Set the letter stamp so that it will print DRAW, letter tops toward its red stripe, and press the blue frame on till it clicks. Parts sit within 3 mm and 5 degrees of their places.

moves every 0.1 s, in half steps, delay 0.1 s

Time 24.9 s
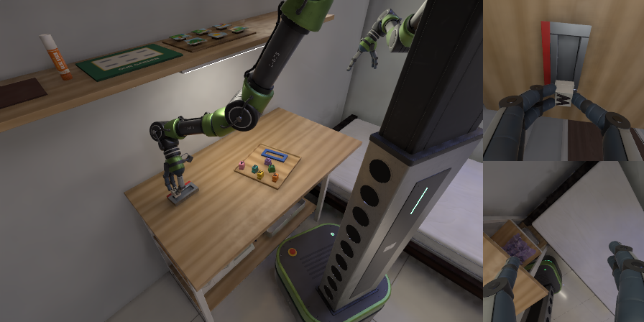C540 R662625588500600504599499515126t500425646i512574647m488574647e660568504 L427671415481597484571502430020t500519645i512482647m488482647e501585411

L503510498
L502514499
L502514499
L500514500
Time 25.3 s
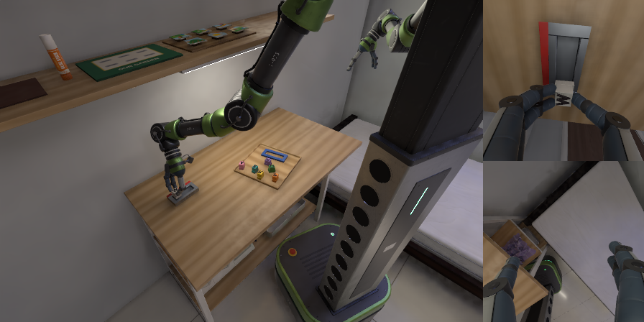C540 R662625588500600504599499515126t500425646i512574647m488574647e660568504 L427673415481597484571502430020t500519645i512482647m488482647e500585411

L501514497
L501514497
L501514497
L498512497
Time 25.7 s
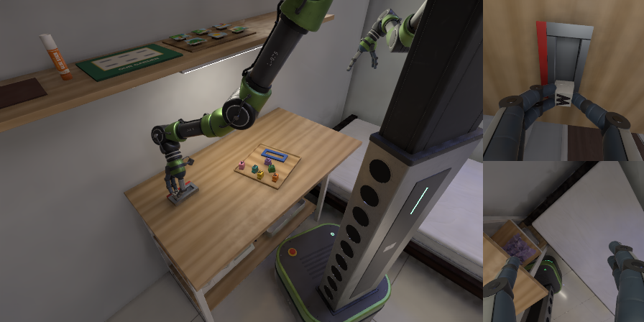C540 R662625588500600504599499515126t500425646i512574647m488574647e660568504 L427675415481597484571502430020t500519645i512482647m488482647e500584411

L498512497
hold
L501506497
hold
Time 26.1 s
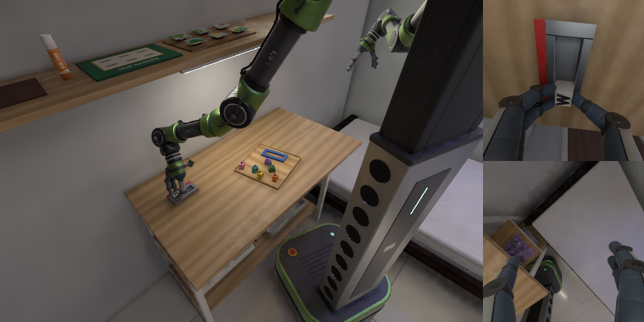C540 R662625588500600504599499515126t500425646i512574647m488574647e660568504 L427677415481597484571502430020t500519645i512482647m488482647e498583412

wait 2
Lt500497499
Lt500499500i500502500m500502500
Lt500501500i500499500m500499500
Lt500502500i500498500m500498500
Lt500503500i500496500m500496500
Lt500503500
Lt500502500i500497500
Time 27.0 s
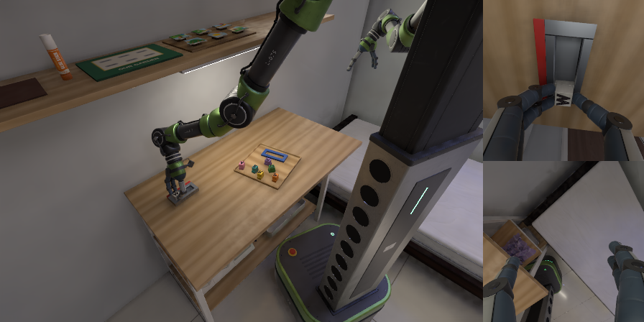C540 R662625588500600504599499515126t500425646i512574647m488574647e660568504 L427677415481597484571502430026t500522645i512479647m488479647e498583412

hold
Li500498500
L502490499
L502480499
L502464499501498502500
L505454502503496501500t500501500
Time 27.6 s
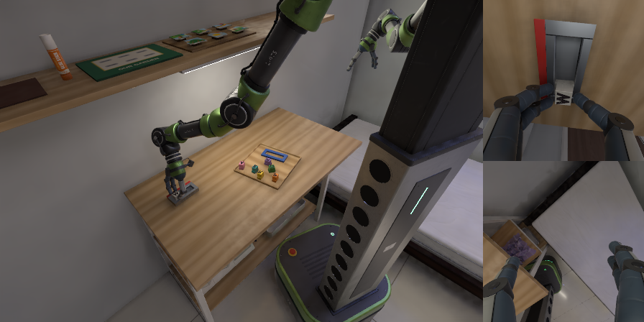C540 R662625588500600504599499515126t500425646i512574647m488574647e660568504 L427676415481597484571502430029t500523645i512477647m488477647e498584412

L516450507507488505500
L529452516515478510500
L549464525529464523500i500501500
L566478536543452531500
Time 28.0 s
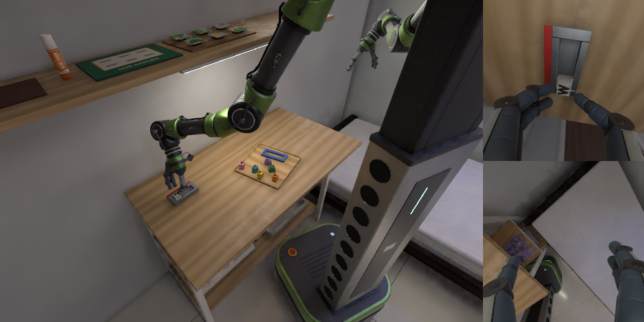C540 R662625588500600504599499515126t500425646i512574647m488574647e660568504 L429669416479597486575506434030t500524645i512476647m488477647e505587410

L588488547561440539500
L602494555575432543500
L611496562582424536500
L615496566584420523500
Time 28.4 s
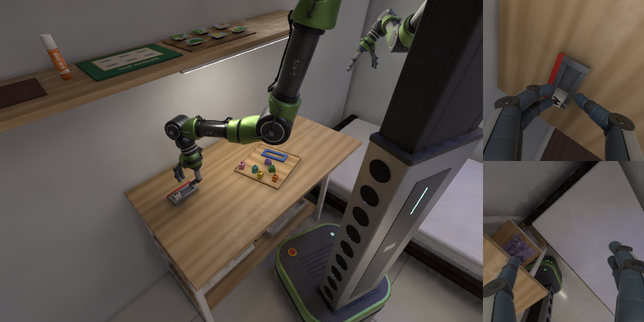C540 R662625588500600504599499515126t500425646i512574647m488574647e660568504 L442667425459591507586541470030t500524645i512477647m488477647e535595400

L615496569578418504500
L614498571569418484500
L610498573552416462500
L609498574538414442500
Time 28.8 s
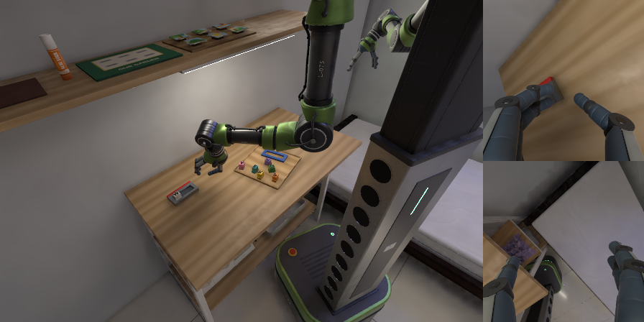C540 R663625588500600504599499515126t500425646i512574647m488574647e660568504 L458666435449584521586547521030t500524645i512477647m488477647e552595394

L605498576517410424500
L605500576500408410500
L600500575484410406500
L592502570474416409500
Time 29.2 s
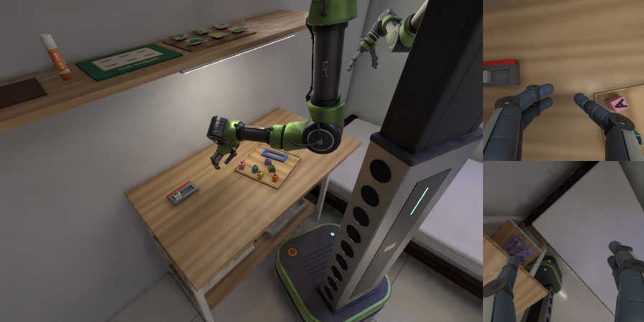C540 R663625588500600504599499515126t500425646i512574647m488574647e660568505 L475666447472595513574513566030t500524645i512477647m488477647e554595392

L579506559471428424500
L563512547473440444500
L544514533479458463500
L528514521488472479500
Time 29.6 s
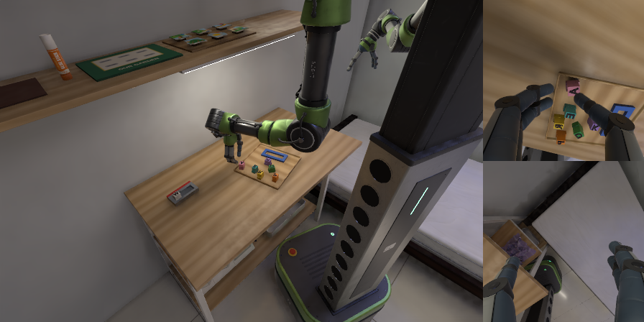C540 R662625588500600504599499515126t500425646i512574647m488574647e660568504 L489667456513599496543498591030t500524645i512477647m488477647e545596395

hold
L506506503
L502502499499498498500
hold
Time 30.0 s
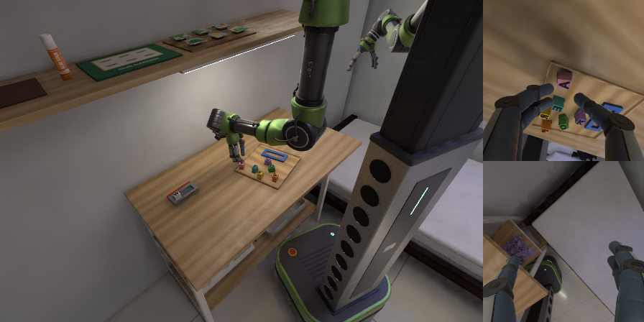C540 R663625588500600504599499515126t500425646i512574647m488574647e660568504 L493669459522597493531500595030t500524645i512477647m488477647e543596397

hold
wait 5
L496506498
L496512498
L496522498
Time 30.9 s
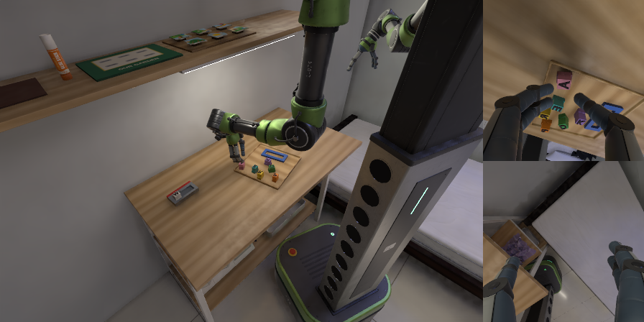C540 R663625588500600504599499515126t500425646i512574647m488574647e660568504 L493670459523597492531500595030t500524645i512477647m488477647e543596397

L497528499
L499534498
L499536498
L501532497
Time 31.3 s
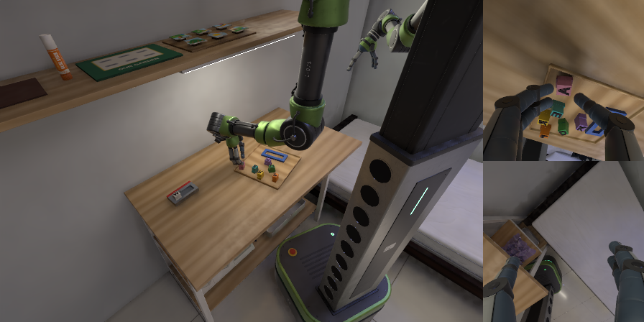C540 R663625588500600504599499515126t500425646i512574647m488574647e660568504 L492674459523597492531500595030t500524645i512477647m488477647e541596398

L499524498
L499514498
hold
hold
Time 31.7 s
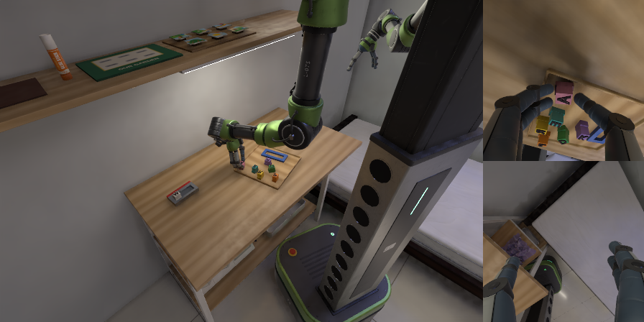C540 R663625588500600504599499515126t500425646i512574647m488574647e660568504 L492678459523597492531500595030t500524645i512477647m488477647e540596399

hold
Lt500496500i500504500m500505500
Lt500495500i500505500m500506500
Li500505500
Lt500495500i500505500m500506500
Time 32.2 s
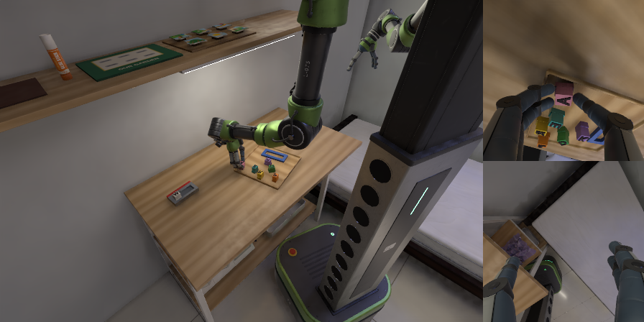C540 R663625588500600504599499515126t500425646i512574647m488574647e660568504 L492678459523597492531500595024t500521645i512480647m488480647e540596399

L499498498t500501500i500502500m500501499
L499490498t500497499i500502499m500503499
L501478497t500494498i500504499m500505498
L501462497
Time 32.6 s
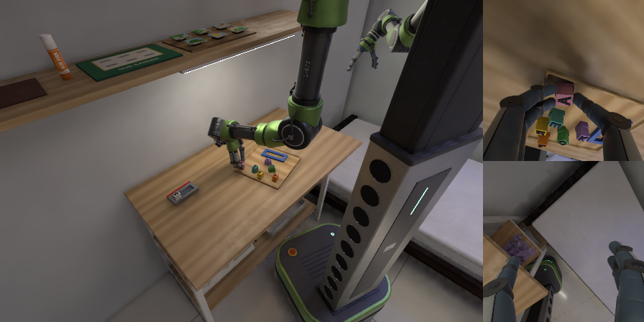C540 R663625588500600504599499515126t500425646i512574647m488574647e660568504 L492678459523597492531500595022t500521646i512482647m488482647e540596399

L500448496502502499500i500504499
L493440492504508502500
L486442487508514509500
L470454476516530523500
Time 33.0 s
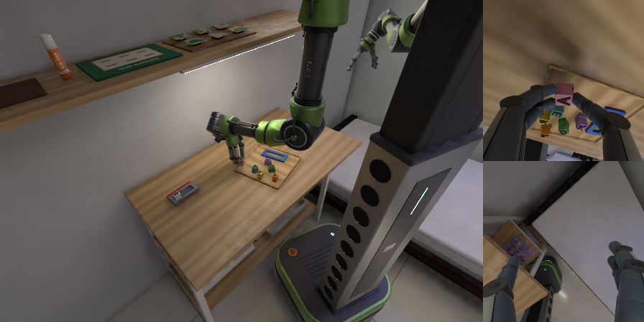C540 R663625588500600504599499515126t500425646i512574647m488574647e660568504 L492671459522597493532500595020t500520645i512482647m488483647e542596397

L453468465524546539500
L434484448531568563500
L418492436533584583500
L403498426526596595500
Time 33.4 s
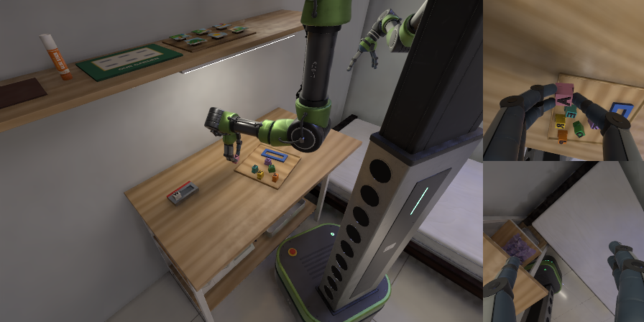C540 R662625588500600504599499515126t500425646i512574647m488574647e660568504 L485665455503600501552498585020t500520645i512482647m488483647e547595394

L394498422512604599500
L388500419487606588500
L381500420466606570500
L378500422440604541500
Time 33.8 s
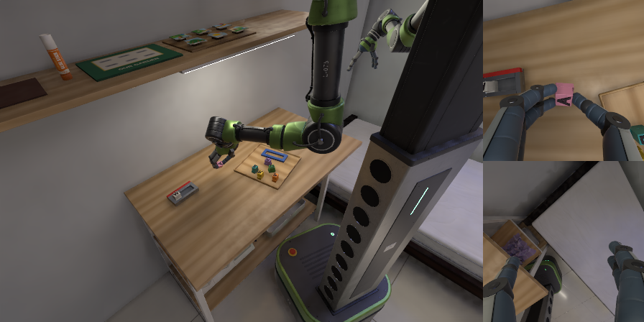C540 R663625588500600504599499515126t500425646i512574647m488574647e660568504 L468665443460589522584526548020t500520645i512482647m488483647e555595392

L374500424423600514500
L375498426410596487500
L377496429408590467500
L392494439416580460500
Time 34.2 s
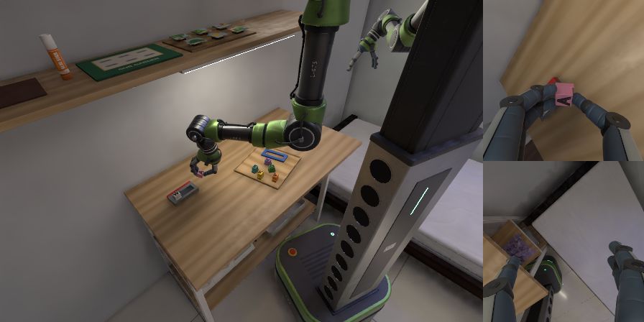C540 R663625588500600504599499515126t500425646i512574647m488574647e660568505 L449666431457589515588545484020t500520645i512482647m488483647e539596398

L409496448430568461500
L433502462448552469500
L455510473468536479500
L475514484482522489500
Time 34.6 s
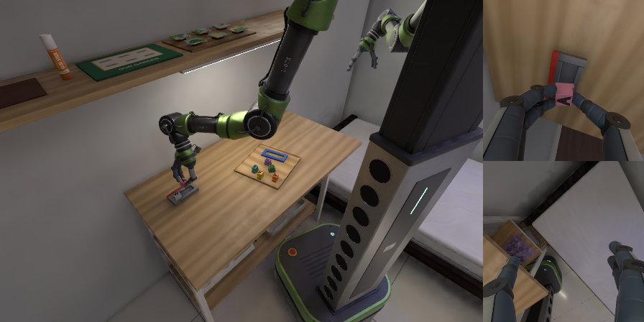C540 R662625588500600504599499515126t500425646i512574647m488574647e660568504 L434667421478597489576510436020t500520645i512482647m488483647e510589409

L488514491491510496500
L495510496
hold
hold
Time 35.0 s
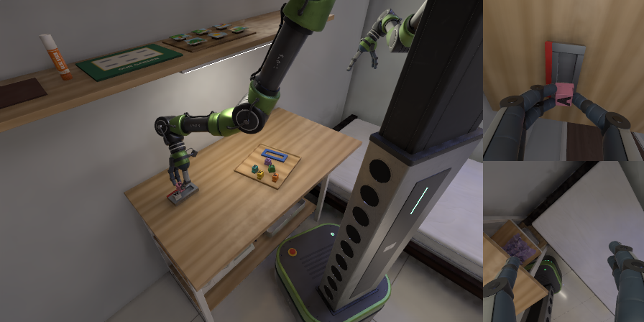C540 R662625588500600504599499515126t500425646i512574647m488574647e660568504 L431669420481597485572504431020t500520645i512482647m488483647e506587411

hold
hold
L501500497500502500500
L502504499500504500500
L502508499499508498500
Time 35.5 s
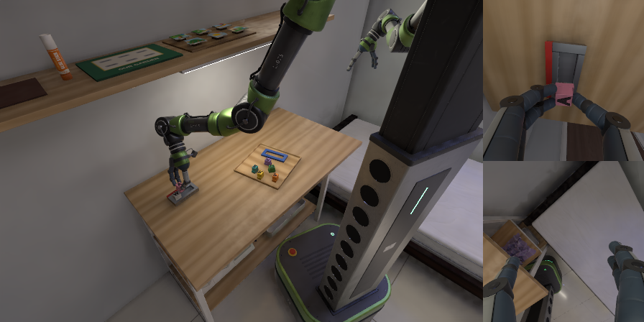C540 R662625588500600504599499515126t500425646i512574647m488574647e660568504 L431669420481597485572504431020t500520645i512482647m488483647e506587411

L502512499
L499512498500506500500
L499514498
L499514498
